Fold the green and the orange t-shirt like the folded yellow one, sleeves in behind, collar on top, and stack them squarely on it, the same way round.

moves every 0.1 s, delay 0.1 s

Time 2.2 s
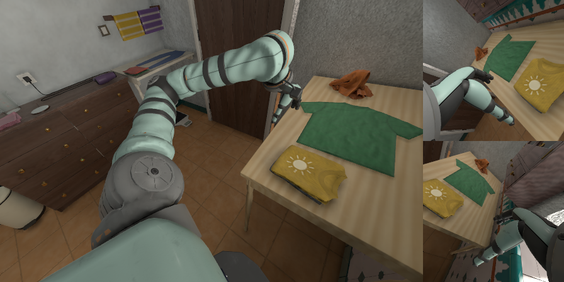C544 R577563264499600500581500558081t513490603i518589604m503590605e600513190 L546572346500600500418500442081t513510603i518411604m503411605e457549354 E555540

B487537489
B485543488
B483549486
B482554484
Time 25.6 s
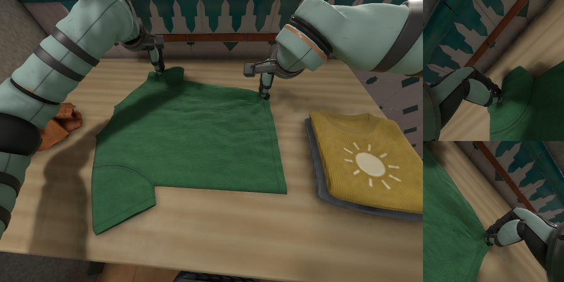C556 R532570336500600503508497600000t513532605i518543606m505541605e595520272 L458567362500600503493503400000t513470605i518458605m503460605e409550287 E505530

R500492492505500500500 L500486482504500499500
R500493492504500499500 L499487482505500500500
R499494491504500499500 L499488482504500500500
R499496492504500500500 L500490483503500500500
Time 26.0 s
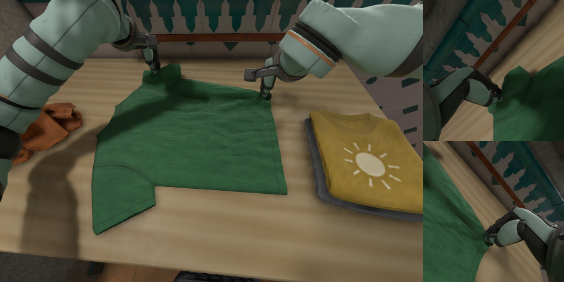C556 R532567333501599510508490599000t513532605i518543606m505541605e597519270 L458561355501599510493510401000t513470605i518458605m503460605e402548283 E505530

R500497493503500500500 L500493485503500500500
L500496491
hold
hold
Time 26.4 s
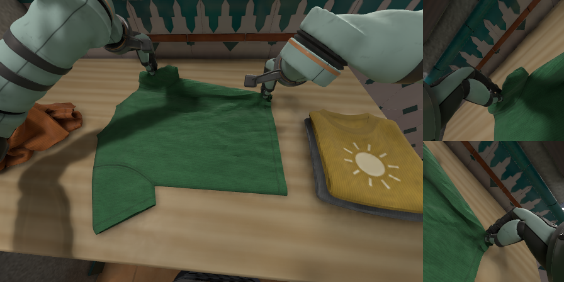C556 R532566331501599514507486599000t513532605i518543606m505541605e598518269 L457559350501599514493514401000t513470605i518458605m503460605e399547281 E505530

hold
hold
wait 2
R500498496502500500500 L500495493501500500500
R500496493503500500500 L500492487502500500500
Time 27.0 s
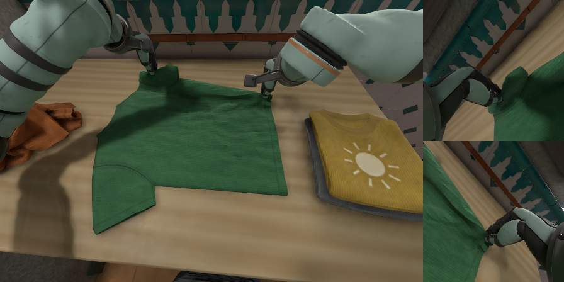C556 R532566331501599514507486599000t513532605i518543606m505541605e598518269 L457559350501599513493513401000t513470605i518458605m503460605e399547281 E505530

R500495491504500500500 L499491484503500500500
R500495491504500500500 L499492484504500499500
R500496491504500499500 L499493483504500499500
R500496491505500499500 L499493482503501500500
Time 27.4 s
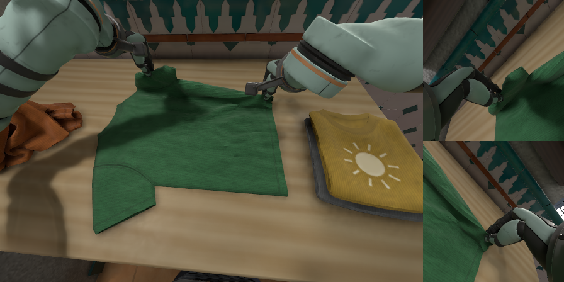C556 R532565328501598520507480598000t513532605i518543606m505541605e599517268 L457556344502598519493519402000t513470605i518458605m503460605e395546279 E505530

R499496491505500500500 L499494481503501500500
R499497491505500500500 L500495480504500500500
R500498491506500499500 L499496480504500500500
R500499492506500500500 L499497480504500499500
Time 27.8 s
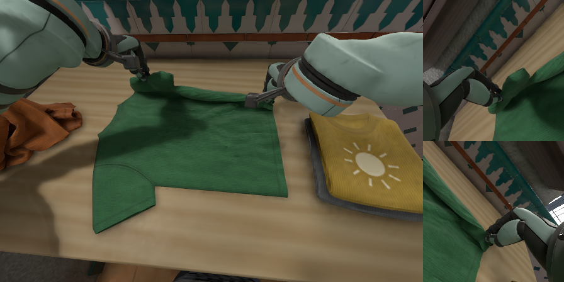C556 R531564325502596527507473596000t513532605i518543606m505541605e600516267 L457554336502597524492524403000t513470605i518458605m503460605e390544275 E505530

R500499493505500500500 L499500479504500499500
R499500493505500499500e498498501 L499502478503500500500e492504492
R497502492506500499500e491483499 L499505478503500500500
R498503493506500499500e482465495 L498507479503500500500
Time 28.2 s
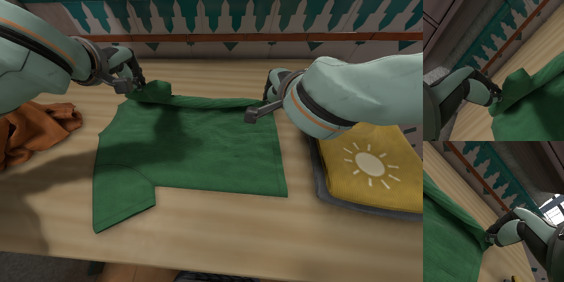C556 R531564322503594535507465593000t513532605i518543606m505541605e600515267 L456555327503595530493530405000t513470605i518458606m503460605e386544270 E505530

R498504493505500500500e472454492 L498508479503500500500
R499504493505500500500e461449489 L499509480503500500500
R497505494505499500500e442446487 L499509483503500500500
R502503497505501499500e430448482 L499509486503500500500
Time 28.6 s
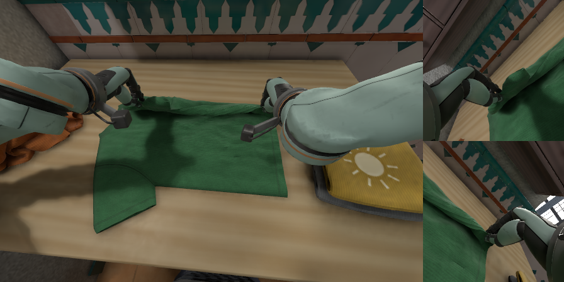C556 R530567320502590543506457590000t513532605i518543606m505541605e588496263 L455559320503594534493535406000t513470605i518458606m503460605e382544266 E505530

R506498500e445465483 L499508488502500500500
R505497500501502500500e469485491 L500508490501500500500
Re487496499 L502504494501500500500
hold
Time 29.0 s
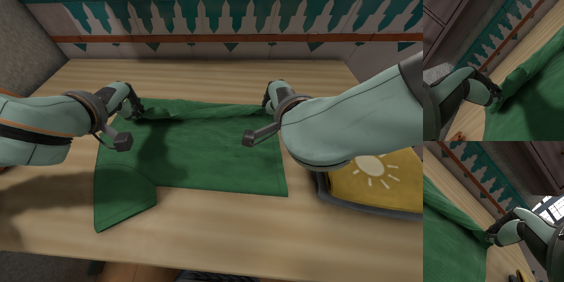C556 R531567320503588547507453588000t513532605i518543606m505541605e567480256 L455564315503593538493538408000t513470605i518458606m503460605e380546263 E505530

hold
hold
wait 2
R501499499501500500500
hold
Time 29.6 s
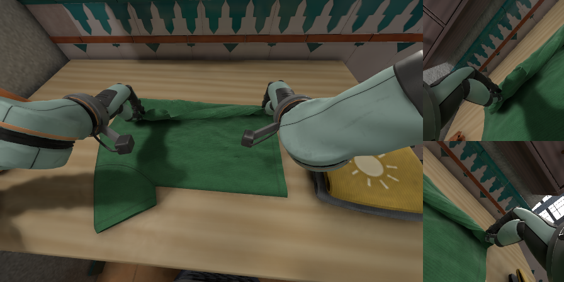C556 R531568320503588547507453588000t513532605i518543606m505541605e565480256 L455564315503592538493538408000t513470605i518458606m503460605e380546263 E505530

hold
hold
Re495500500
Re491498500
